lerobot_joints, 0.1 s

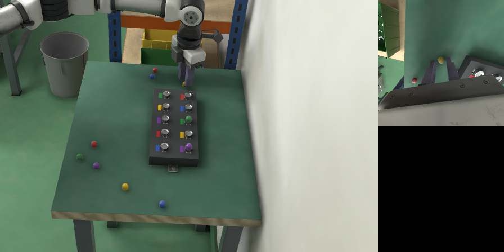R joints -44 94 94 61 84 89 145, 879 149 827, 0 0 -100, 31 -95 0, 26. Torso joints 551. Camera 577 -927 1701, 21 69 -69, 97 -22 8
{"j1.pos": -43.5, "j2.pos": 94.2, "j3.pos": 93.9, "j4.pos": 60.9, "j5.pos": 84.3, "j6.pos": 88.6, "j7.pos": 144.7, "grip.pos": 23, "t1.pos": 551.3}

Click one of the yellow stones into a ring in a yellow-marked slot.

{"j1.pos": -43.5, "j2.pos": 93.7, "j3.pos": 94.3, "j4.pos": 61.0, "j5.pos": 84.7, "j6.pos": 88.0, "j7.pos": 144.7, "grip.pos": 23, "t1.pos": 551.3}
